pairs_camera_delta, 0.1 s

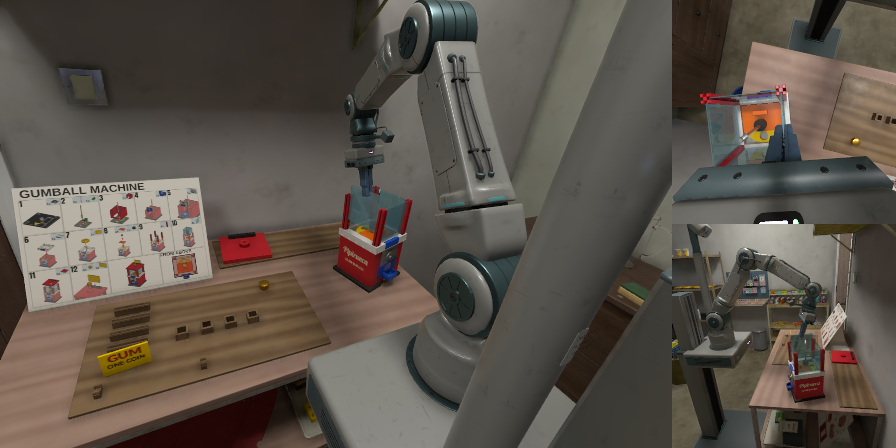R 86 -89 902, 10 96 27, -72 25 -65, 1. Base. Camera 615, 9 -89 -45

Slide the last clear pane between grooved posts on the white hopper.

position x=-2 y=+23 z=+12 rotation rx=+0.0 ry=+0.0 rz=+0.0 grip=-1 | base forward=+0 left=+0 turn_left=+0.0
